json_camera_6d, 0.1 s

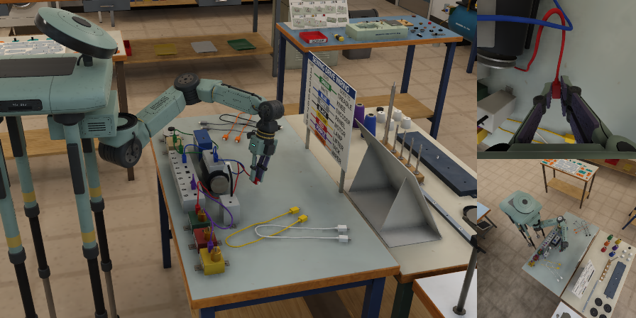R 61 60 1949, -20 91 35, 79 -6 61, 14. Base. Camera 1060, 1 -87 -49
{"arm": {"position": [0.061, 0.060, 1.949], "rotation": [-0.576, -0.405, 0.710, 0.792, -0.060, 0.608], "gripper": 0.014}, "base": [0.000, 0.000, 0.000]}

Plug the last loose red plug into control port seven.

{"arm": {"position": [0.077, 0.059, 1.946], "rotation": [-0.692, -0.359, 0.627, 0.705, -0.148, 0.694], "gripper": 0.009}, "base": [0.000, 0.000, 0.000]}
